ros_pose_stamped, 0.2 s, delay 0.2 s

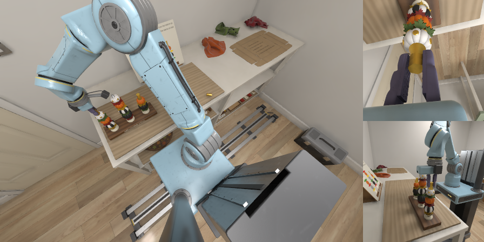R 460 299 227, 0 1 -100, -100 3 0, 17. Camera -8 147 701, 37 -27 -89, -58 -81 0
pose: {position: {x: 0.4597, y: 0.2991, z: 0.2275}, orientation: {x: -0.698, y: 0.716, z: 0.003, w: 0.002}}
gripper: {position: 0.0170}

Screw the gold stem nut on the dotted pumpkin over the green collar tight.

pose: {position: {x: 0.4630, y: 0.3068, z: 0.2264}, orientation: {x: -0.323, y: 0.946, z: 0.002, w: 0.001}}
gripper: {position: 0.0100}
